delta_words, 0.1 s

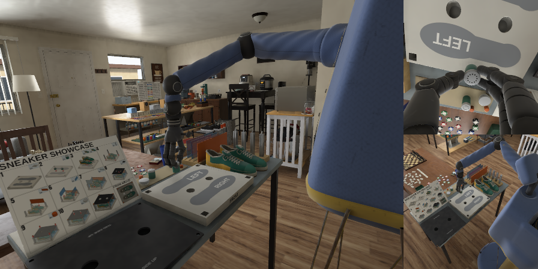R -137 359 980, -1 100 1, -44 0 -90, 24, tips 0 -24 176, 15 22 178, -15 24 178. Base. Camera 476, -1 23 97, 100 4 0

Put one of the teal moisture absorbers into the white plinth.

R right 24 up 4 near 46 tipnear 1 ccw 2 close 15t500519493i500486496m500483495 B500500500
